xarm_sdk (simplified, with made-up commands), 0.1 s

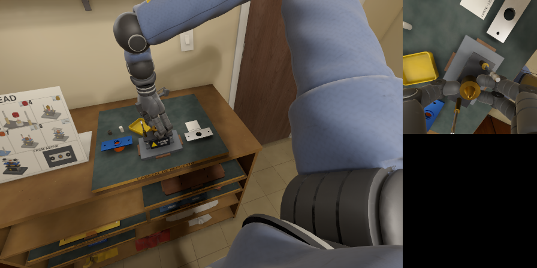R 640 -198 105, 0 0 -100, -98 -19 1, 26, tips 0 -27 159, 15 21 160, -15 22 160. Base. Camera 123 -52 587, 58 -41 -70, -57 -82 0
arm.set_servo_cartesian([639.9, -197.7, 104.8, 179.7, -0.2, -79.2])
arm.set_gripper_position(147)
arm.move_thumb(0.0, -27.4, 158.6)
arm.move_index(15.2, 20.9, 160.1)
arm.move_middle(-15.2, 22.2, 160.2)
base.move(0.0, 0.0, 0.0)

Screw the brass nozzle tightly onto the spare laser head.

arm.set_servo_cartesian([640.1, -198.4, 104.3, 179.6, -0.2, -102.7])
arm.set_gripper_position(59)
arm.move_thumb(0.0, -18.2, 154.9)
arm.move_index(15.2, 14.5, 157.5)
arm.move_middle(-15.2, 14.3, 157.6)
base.move(0.0, 0.1, 0.0)
